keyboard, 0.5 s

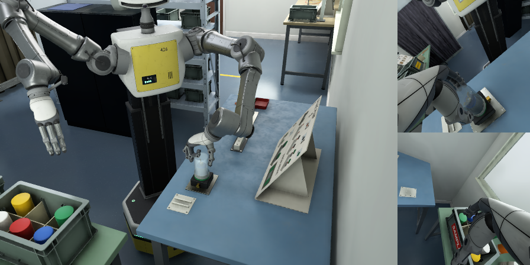R -483 553 866, 0 100 0, 44 0 -90, 104, tips 9 -10 133, 25 112 135, 7 113 135, -11 113 131. L -18 725 966, 2 100 0, 88 -2 -47, 61, tips 12 -12 134, 26 -90 136, 7 -89 135, -11 -44 68. Base. Camera 841, -2 53 85, 100 4 0

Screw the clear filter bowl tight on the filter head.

L> a1 s1 q65 x1 ring 0 0 1
